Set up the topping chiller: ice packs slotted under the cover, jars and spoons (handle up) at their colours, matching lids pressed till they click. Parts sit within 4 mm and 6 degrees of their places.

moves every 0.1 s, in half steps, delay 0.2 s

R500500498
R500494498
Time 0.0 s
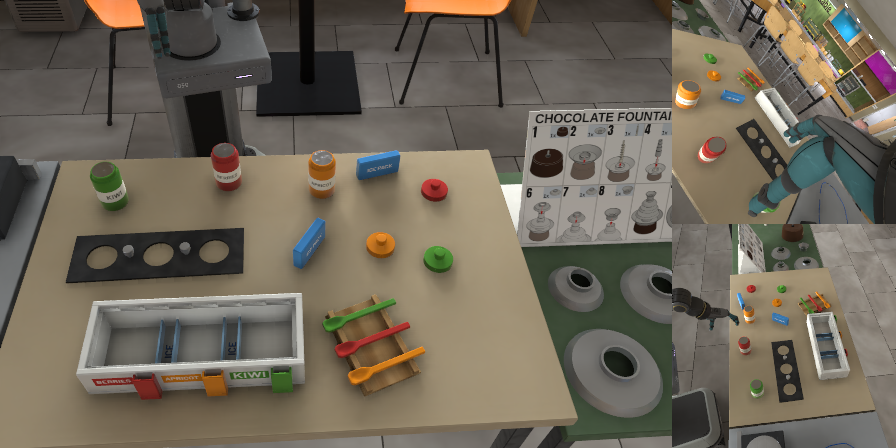C551 R424659487500600500529500404080t513490603i518589604m503590605e410623588

R500482498e500484500
R500466498e500466500
R498448498e500450500
R498438500e500446498
R498438500e500446498
R500442500e500448500
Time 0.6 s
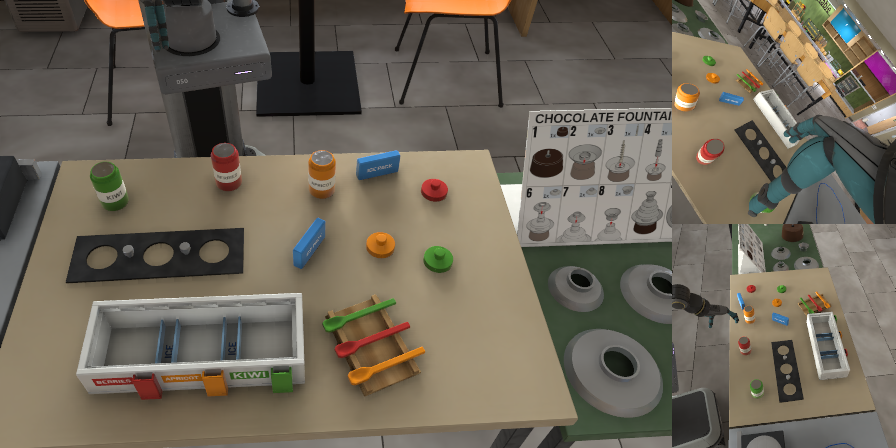C551 R424654487500600500529500404080t513490603i518589604m503590605e410619588

R500446498e500448500
R500448498e500448500
R500450498e500448500
R500458498e500448502
R500472498e500458502
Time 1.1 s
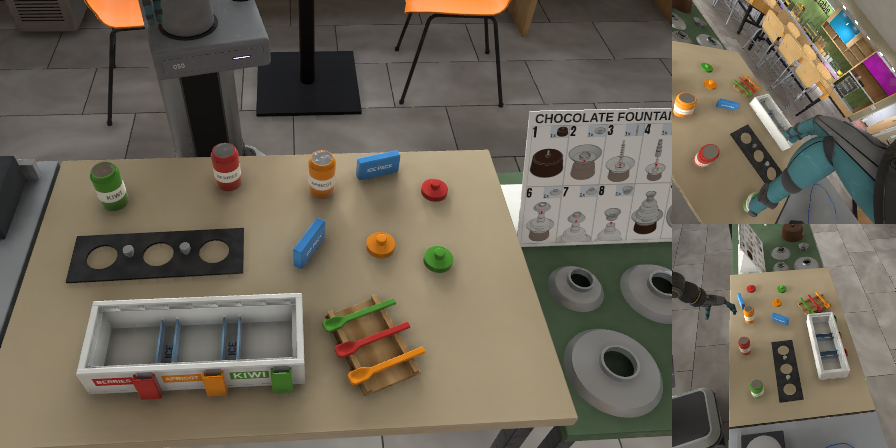C551 R424641487500600500529500404080t513490603i518589604m503590605e409608588

hold
hold
hold
hold
hold
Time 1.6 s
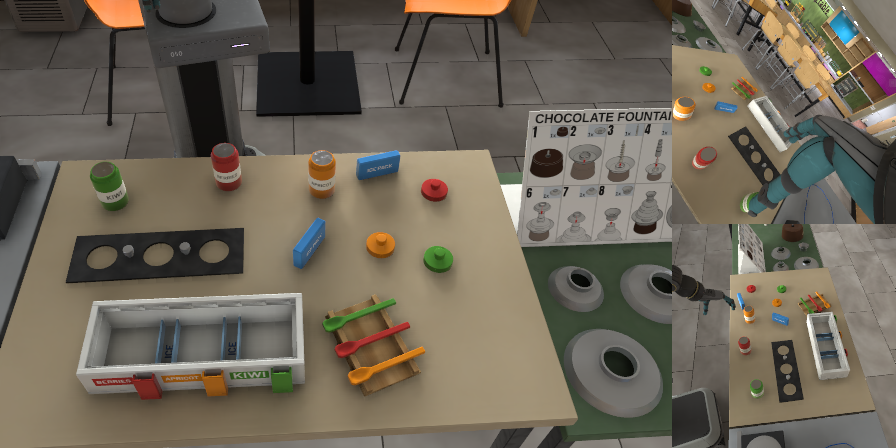C551 R424636487500600500529500404080t513490603i518589604m503590605e410600588

R514512499t500504501i500497501m500496500
R534528499t500509501i500491501m500491500
R562550497t500511501i500489501m500488500
R584566497500498500500t500513500i500488500m500488500
R600578498t500511500i500490500m500488500
R606584498t500511500i500489500m500488500
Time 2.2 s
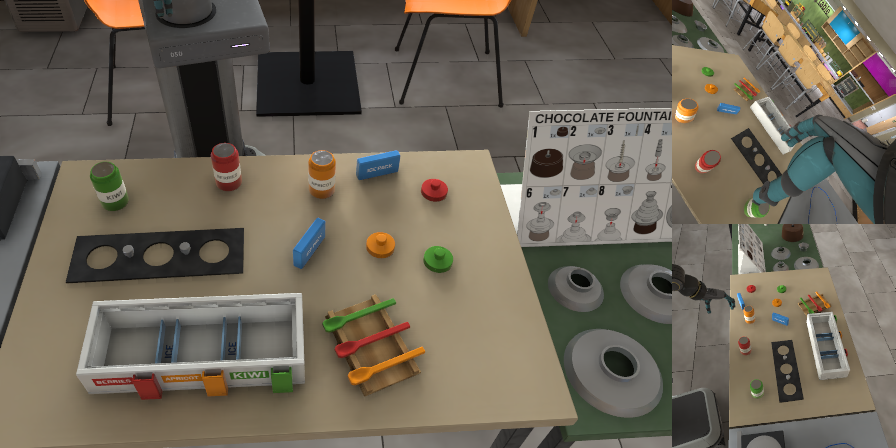C551 R431641487500600500529500404067t513500605i518578606m503579605e410600589

R608586500t500511500i500489500m500488500
R608588500t500506500i500498500m500499500
R610588499t501517497i500491499m500496499
R610588497500498500500t500502500i500497500m500497500
R610586497t500506499i500493499m500495499
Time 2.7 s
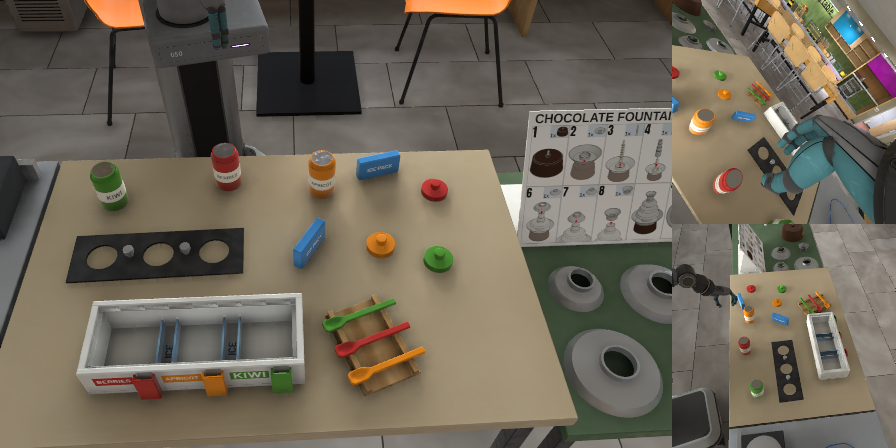C551 R453659487500600500529500404038t513515605i518566606m503566605e412601583

R610586497500498498500t500495501i500501500m500499500
R610586499
R608588500
R608588500
R606588500
